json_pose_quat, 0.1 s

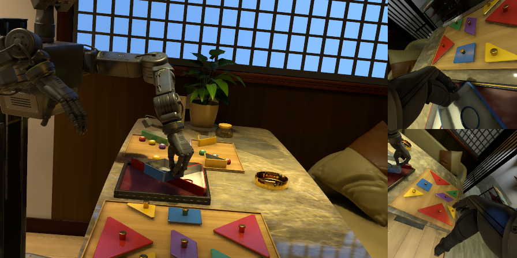R 365 -441 263, 0 0 -100, 100 0 0, 81, tips 13 -10 103, 18 89 104, 3 90 105, -11 90 102, -24 88 86. L 558 -112 82, -13 7 -99, -86 49 15, 0, tips 13 -33 104, 19 -42 105, 5 -42 105, -9 -36 47, -18 -35 43. Base. Camera 881 -1416 539, -20 95 -23, 97 23 10
{"right": {"position": [0.365, -0.441, 0.263], "rotation": [0.002, -0.707, -0.707, 0.000], "gripper": 0.081, "thumb": [0.013, -0.010, 0.103], "index": [0.018, 0.089, 0.104], "middle": [0.003, 0.090, 0.105], "ring": [-0.011, 0.090, 0.102], "little": [-0.024, 0.088, 0.086]}, "left": {"position": [0.558, -0.112, 0.082], "rotation": [0.037, 0.500, -0.863, -0.063], "gripper": 0.000, "thumb": [0.013, -0.033, 0.104], "index": [0.019, -0.042, 0.105], "middle": [0.005, -0.042, 0.105], "ring": [-0.009, -0.036, 0.047], "little": [-0.018, -0.035, 0.043]}, "base": [0.000, 0.000, 0.000]}

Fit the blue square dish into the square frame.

{"left": {"position": [0.558, -0.113, 0.080], "rotation": [0.031, 0.497, -0.865, -0.058], "thumb": [0.020, -0.071, 0.078], "index": [0.014, -0.021, 0.093], "middle": [0.003, -0.022, 0.091], "ring": [-0.009, -0.036, 0.046], "little": [-0.018, -0.034, 0.044]}}
